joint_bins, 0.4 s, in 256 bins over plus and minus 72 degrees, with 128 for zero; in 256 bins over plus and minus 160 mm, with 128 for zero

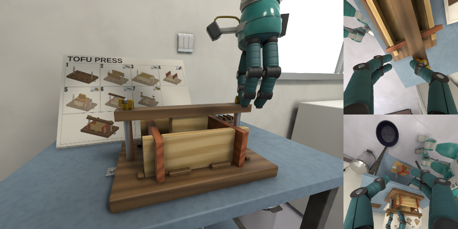R joints 109 86 -69 122 -64 80 62, 405 -188 179, -3 25 -97, -100 1 3, 44, tips 0 -31 145, 12 30 146, -12 30 146. L joints 129 66 -95 112 -71 78 101, 454 138 151, 1 0 -100, 85 53 1, 38, tips 0 29 146, 12 -26 147, -12 -27 146. Torso joints 420. Base. Head 44 14. Camera 168 65 181, 70 67 -25, 69 -72 0

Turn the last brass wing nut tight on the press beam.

128 128 128 128 128 128 128 90 128 128 128 128 128 128 128 128 128 126 132 128 123 127 130 121 71 128 128 128 128 128 128 128 128 128 128 128 128 128 128 128
